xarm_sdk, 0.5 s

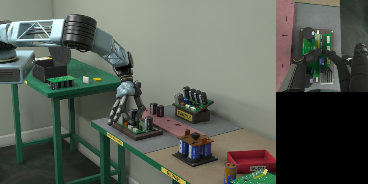R 650 -74 60, 15 -46 -87, -89 -44 8, 1, tips 0 -13 176, 30 112 168, 0 11 179, -30 108 169. Base. Camera 536 -2034 748, 6 96 -27, 100 -7 0
arm.set_servo_cartesian([650.3, -74.1, 60.5, 175.0, -28.9, -61.3])
arm.set_gripper_position(6)
arm.move_thumb(0.0, -12.9, 176.2)
arm.move_index(30.3, 111.5, 167.8)
arm.move_middle(0.0, 11.4, 178.6)
arm.move_ring(-30.3, 108.1, 169.1)
base.move(0.0, 0.0, 0.0)

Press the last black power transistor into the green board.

arm.set_servo_cartesian([650.0, -74.1, 58.3, 175.0, -28.9, -61.3])
arm.set_gripper_position(0)
arm.move_thumb(0.0, -8.6, 174.9)
arm.move_index(30.3, 115.3, 164.8)
arm.move_middle(0.0, 4.6, 176.2)
arm.move_ring(-30.3, 107.8, 169.2)
